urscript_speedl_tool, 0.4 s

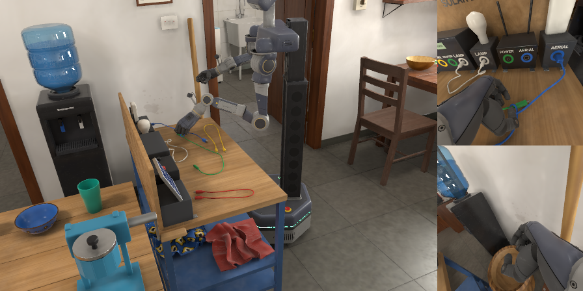R -162 664 2163, -59 57 -57, -70 0 71, 12, tips 17 28 106, 17 66 108, 6 44 74, -10 40 66, -21 40 59. L -246 790 1690, -31 90 31, 70 0 72, 9, tips 18 -29 106, 18 -63 107, 6 -43 74, -10 -40 66, -21 -39 59. Base. Camera 815, -3 46 89, 100 6 0

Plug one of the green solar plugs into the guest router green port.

speedl(in_tool([0.000, 0.000, 0.000, 0.00, 0.00, 0.00]), a=5) # right
rq_move(223) # right
set_thumb([0.000, 0.000, 0.000]) # right
set_index([0.000, 0.000, 0.000]) # right
set_middle([0.000, 0.000, 0.000]) # right
set_ring([0.000, 0.000, 0.000]) # right
set_little([0.000, 0.000, 0.000]) # right
speedl(in_tool([0.001, 0.000, 0.008, 0.01, -0.01, 0.00]), a=5) # left
rq_move(224) # left
set_thumb([0.000, 0.003, 0.002]) # left
set_index([-0.001, -0.002, 0.003]) # left
set_middle([0.000, 0.000, 0.000]) # left
set_ring([0.000, 0.000, 0.000]) # left
set_little([0.000, 0.000, 0.000]) # left
set_base([0.000, 0.000, 0.000])
